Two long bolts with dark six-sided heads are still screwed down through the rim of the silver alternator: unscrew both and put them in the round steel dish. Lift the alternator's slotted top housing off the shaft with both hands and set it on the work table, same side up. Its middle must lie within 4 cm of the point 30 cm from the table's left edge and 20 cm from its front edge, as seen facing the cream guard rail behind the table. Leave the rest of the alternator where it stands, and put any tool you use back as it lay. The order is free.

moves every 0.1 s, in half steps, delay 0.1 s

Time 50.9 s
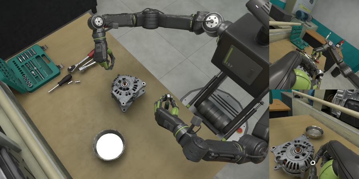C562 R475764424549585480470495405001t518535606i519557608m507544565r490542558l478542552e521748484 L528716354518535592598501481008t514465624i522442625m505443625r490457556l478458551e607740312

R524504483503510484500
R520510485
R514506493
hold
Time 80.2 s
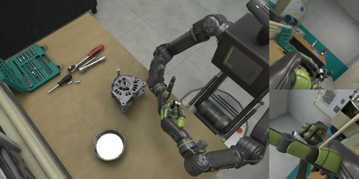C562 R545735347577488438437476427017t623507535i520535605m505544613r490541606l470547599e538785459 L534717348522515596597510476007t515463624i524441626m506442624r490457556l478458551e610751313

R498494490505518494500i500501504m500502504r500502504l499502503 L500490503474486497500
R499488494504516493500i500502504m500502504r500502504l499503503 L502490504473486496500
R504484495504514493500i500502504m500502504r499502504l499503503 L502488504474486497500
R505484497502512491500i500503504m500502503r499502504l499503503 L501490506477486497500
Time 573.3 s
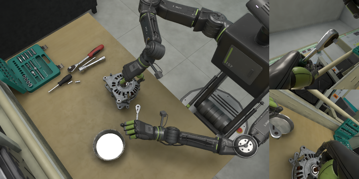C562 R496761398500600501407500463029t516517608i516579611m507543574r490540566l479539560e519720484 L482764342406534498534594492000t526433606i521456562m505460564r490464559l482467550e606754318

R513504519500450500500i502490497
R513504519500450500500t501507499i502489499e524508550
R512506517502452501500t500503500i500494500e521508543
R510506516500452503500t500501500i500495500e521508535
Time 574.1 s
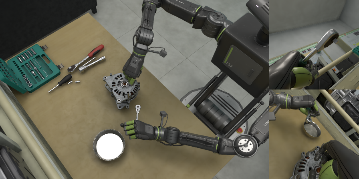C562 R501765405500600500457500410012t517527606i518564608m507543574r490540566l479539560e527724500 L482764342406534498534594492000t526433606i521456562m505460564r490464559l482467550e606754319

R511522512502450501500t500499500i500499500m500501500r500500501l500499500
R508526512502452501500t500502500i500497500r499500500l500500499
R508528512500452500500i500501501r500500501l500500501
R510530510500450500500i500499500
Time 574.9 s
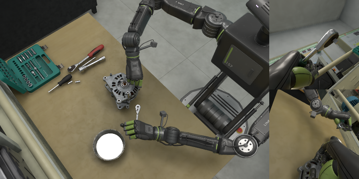C562 R503775409500600500515500401009t517530606i518564607m507544574r490540566l479539559e527727500 L482764341406534498534594492000t526433606i521456562m505460564r490464559l482467550e606754319

hold
R503504500
R504512501
R506516499
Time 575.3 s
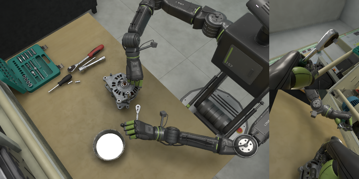C562 R504777409500600500515500401009t517530606i518564607m507544574r490540566l479539559e527728500 L482764341406534498534594492000t526433606i521456562m505460564r490464559l482467550e606754319

R506516499
R504512498
R503508500500498500500
R503506500
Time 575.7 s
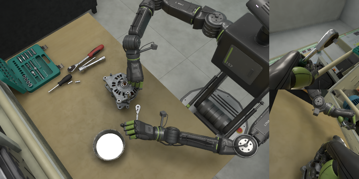C562 R504780409500600500515500401009t517530606i518564607m507544574r490540566l479539559e527728500 L482764342406534498534594492000t526433606i521456562m505460564r490464559l482467550e606754319

R503506500
R502504501
hold
hold
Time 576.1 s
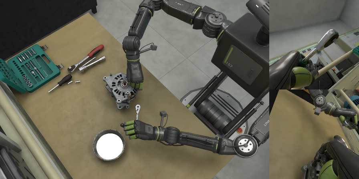C562 R504781409500600500516500401009t517530606i518564607m507544574r490540566l479539559e527729500 L482764342406534498534594492000t526433606i521456562m505460564r490464559l482467550e606754319

hold
Rt500504501i500496501
R504498498
Ri500495500
Rt501502500i501494500
Rt500502500i501494500
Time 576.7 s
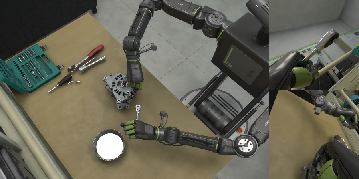C562 R504781408500600500516500401003t517534607i518560608m507544574r490540566l479539559e527729500 L482764342406534498534594492000t526433606i521456562m505460564r490464559l482467550e606754319

Rt500498499i500499499
Rt500501498i500498497r500500499l500500499
Rt501504497i501495496m500500497r500500497l500500497
Rt501506497i502493496l501500497
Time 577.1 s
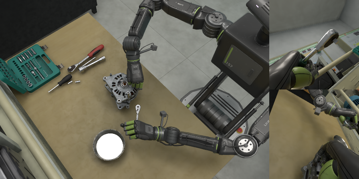C562 R504781408500600500516500401002t518534606i518558607m507544574r490540565l478539559e527729500 L482764341406534498534594492000t526433606i521456562m505460564r490464559l482467550e606754319

Rm500500497r500500497
Rt500506498i501493497m500500497r500500497l501501498
Rm500500497l501501498
Ri501492497m500500497r500500497l500500498
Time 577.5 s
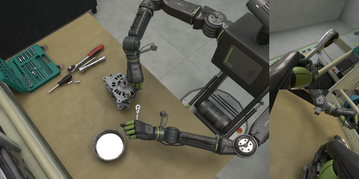C562 R504781408500600500516500401000t517535605i519557607m507544569r490540561l479540555e527729500 L482764342406534498534594492000t526433606i521456562m505460564r490464559l482467550e606754319

Rt501504499i501495498m500500497r500500497l500500498
Rt501501500i500497499m500500497l500500498
Rm500500497r499501498l500501498
hold
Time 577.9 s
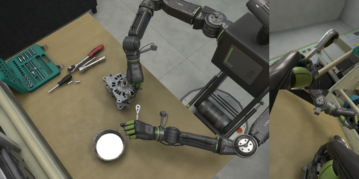C562 R504781408500600500516500401001t518535606i519557608m507544565r491540558l479540553e527729500 L482764342406534498534594492000t526433606i521456562m505460564r490464559l482467550e606754319

Rt500503499r500502500l500501500
hold
R503496500
R503494500
R503490500
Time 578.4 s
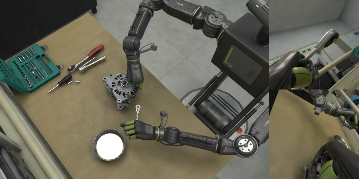C562 R504781408500600500516500401001t518535606i518557608m507544564r490542558l479541553e527729500 L482764342406534498534594492000t526433606i521456562m505460564r490464559l482467550e606754319

R503488500
R503490500i501495498m500500501
Rt501503499
R503494500
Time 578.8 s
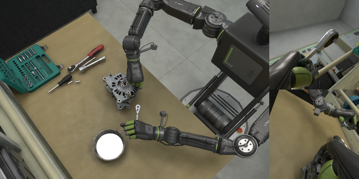C562 R504780408500600500516500401000t518536606i519556608m507544564r490542558l479541553e527728500 L482764342406534498534594492000t526433606i521456562m505460564r490464559l482467550e606754319

hold
Ri501495497m500500501l500500501
Rt500502499i500498499
Rt500500499i500500499m500500499l500500499
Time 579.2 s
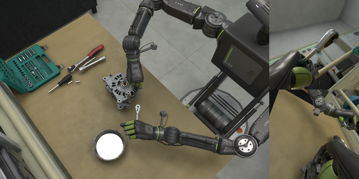C562 R504780408500600500516500401000t518536606i519556608m507544565r490542558l478541553e527728500 L482764342406534498534594492000t526433606i521456562m505460564r490464559l482467550e606754319

Rt500498500i500502500m500500499l500500499
Rt500495501i500504500
Rt500494501i499507500m500500503r500499502l500500502
Rt500497500m500499506r500499505l501498503
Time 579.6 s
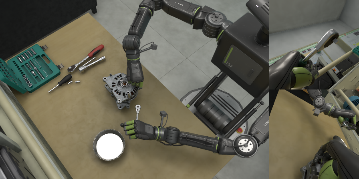C562 R504780408500600500516500401004t518532607i519559608m507544565r490542558l478541552e527728500 L482764342406534498534594492000t526433606i521456562m505460564r490464559l482467550e606754319

Ri499503499m500500506l501498503
R502498501m499500506r500499505l500500502
R502500501l500500502
R503504500
